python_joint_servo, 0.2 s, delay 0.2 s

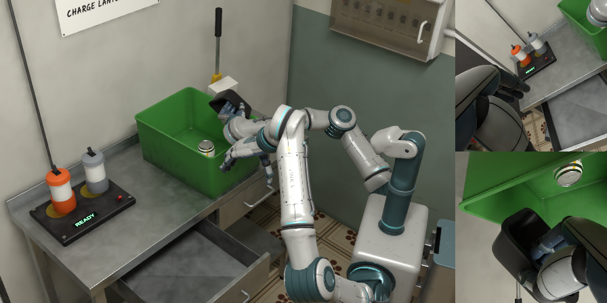R joints 126 37 63 83 0 126 86, 626 -372 1209, 9 -97 24, 63 -13 -77, 0, tips 16 43 121, 22 58 122, 3 53 123, -12 53 119, -27 53 107. L joints 151 39 90 84 -22 -127 84, 417 116 1345, 0 0 -100, -98 21 0, 93, tips 15 10 122, 21 -103 119, 4 -105 123, -13 -106 119, -28 -102 98. Torso joints 747. Camera 72 1112 2205, 30 -74 -60, -93 -37 0
right.servo_j([2.201, 0.643, 1.099, 1.442, -0.006, 2.201, 1.502])
right.gripper.move(0.000)
right.move_thumb(0.016, 0.043, 0.121)
right.move_index(0.022, 0.058, 0.122)
right.move_middle(0.003, 0.053, 0.123)
right.move_ring(-0.012, 0.053, 0.119)
right.move_little(-0.027, 0.053, 0.107)
left.servo_j([2.630, 0.687, 1.566, 1.467, -0.392, -2.210, 1.460])
left.gripper.move(0.093)
left.move_thumb(0.015, 0.010, 0.122)
left.move_index(0.021, -0.103, 0.119)
left.move_middle(0.004, -0.105, 0.123)
left.move_ring(-0.013, -0.106, 0.119)
left.move_little(-0.028, -0.102, 0.098)
torso.move(0.747)

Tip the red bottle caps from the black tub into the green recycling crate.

right.servo_j([2.225, 0.646, 0.981, 1.545, -0.157, 2.214, 1.443])
right.move_thumb(0.011, 0.069, 0.106)
right.move_index(0.020, 0.041, 0.115)
right.move_middle(0.006, 0.034, 0.111)
left.servo_j([2.630, 0.689, 1.566, 1.469, -0.393, -2.209, 1.460])
